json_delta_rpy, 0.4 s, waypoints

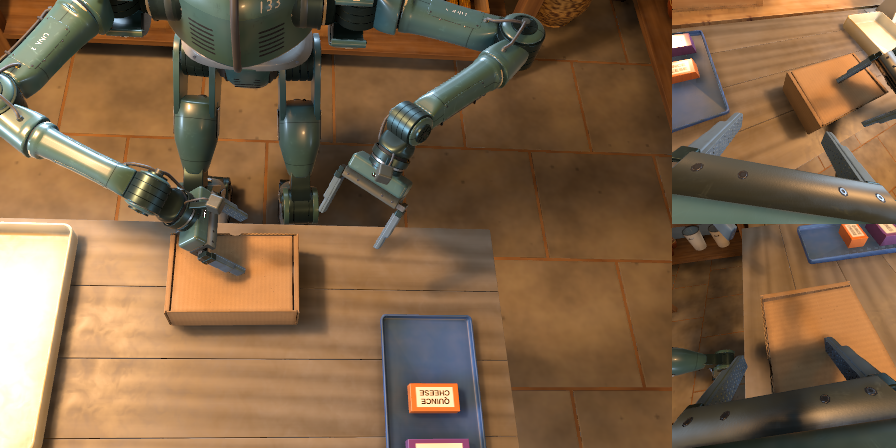R 478 14 87, 8 68 -73, 99 1 12, 108. L 466 220 155, 57 -40 -72, -58 -82 0, 110. Base. Camera 958 92 1176, -43 9 -90, 1 100 9

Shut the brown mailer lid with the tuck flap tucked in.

{"right": {"position": {"x": -6.8, "y": -35.7, "z": 60.5}, "rotation": {"roll": 1.7, "pitch": 2.2, "yaw": -7.7}}, "left": {"position": {"x": 0.3, "y": 0.3, "z": -0.4}}}
